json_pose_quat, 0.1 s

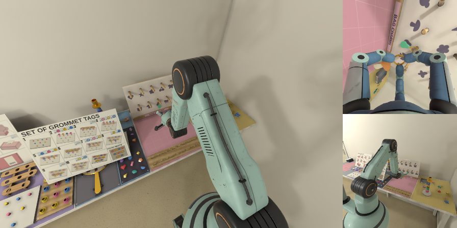R 601 -26 925, 90 -4 -43, 41 -23 88, 21, tips 0 -20 132, 15 9 132, -15 9 132. Base. Head -25 47. Camera 42 176 1562, 62 -29 -73, -42 -91 0
{"arm": {"position": [0.601, -0.026, 0.925], "rotation": [0.344, 0.671, 0.516, 0.406], "gripper": 0.021, "thumb": [0.000, -0.020, 0.132], "index": [0.015, 0.009, 0.132], "middle": [-0.015, 0.009, 0.132]}, "base": [0.000, 0.000, 0.000], "head": [-0.436, 0.821]}

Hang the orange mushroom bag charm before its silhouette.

{"arm": {"position": [0.624, 0.000, 0.932], "rotation": [0.317, 0.682, 0.427, 0.503], "gripper": 0.006, "thumb": [0.000, -0.016, 0.130], "index": [0.010, 0.006, 0.129], "middle": [-0.010, 0.006, 0.129]}}
